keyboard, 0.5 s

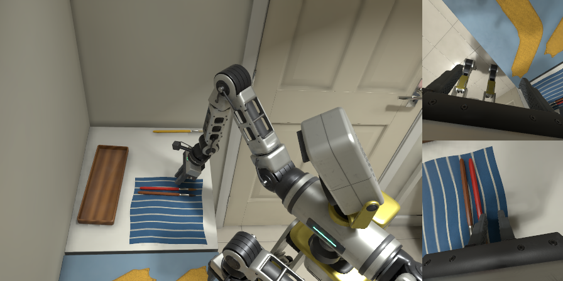R -14 1134 943, -46 89 -1, -6 -1 100, 21. L 128 918 412, 0 100 0, -67 0 75, 110. Base. Camera 1170, 7 70 71, 100 -9 0

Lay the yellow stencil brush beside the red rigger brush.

R> a3 r2 w55 i2 l5 z2
